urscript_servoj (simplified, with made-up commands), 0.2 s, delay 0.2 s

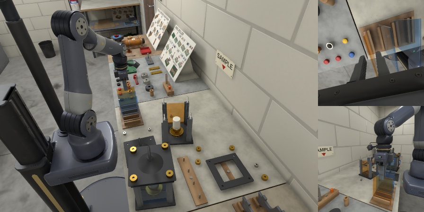R joints -56 23 99 0 58 56, 276 318 1010, 0 0 -100, 1 -100 0, 24. Torso joints 535. Base. Camera 257 -685 1652, 16 76 -63, 97 -24 -5
servoj([-0.9744, 0.4019, 1.7274, -0.0048, 1.0142, 0.9690])
rq_move(200)
set_torso([0.535])
set_base([0.000, 0.000, 0.0000])

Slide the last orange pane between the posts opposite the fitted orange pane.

servoj([-0.9748, 0.4515, 1.7617, -0.0052, 0.9290, 0.9699])
set_base([0.000, 0.000, 0.0001])
